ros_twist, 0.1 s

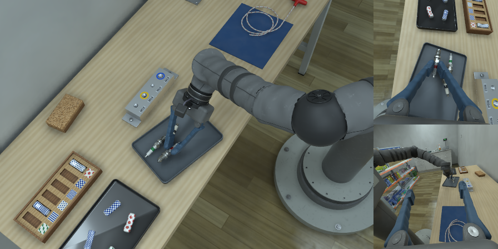R 352 -241 309, 35 92 -16, 93 -36 -4, 124. L 686 233 44, 42 47 -78, 76 -65 3, 8. Camera 589 689 990, 6 -49 -87, -100 -2 -5

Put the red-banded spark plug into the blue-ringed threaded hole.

right_twist: {linear: {x: 0.000, y: 0.000, z: 0.000}, angular: {x: 0.00, y: 0.00, z: 0.00}}
right_gripper: {position: 0.124}
left_twist: {linear: {x: 0.024, y: -0.116, z: 0.077}, angular: {x: -0.79, y: -0.27, z: 0.37}}
left_gripper: {position: 0.004}
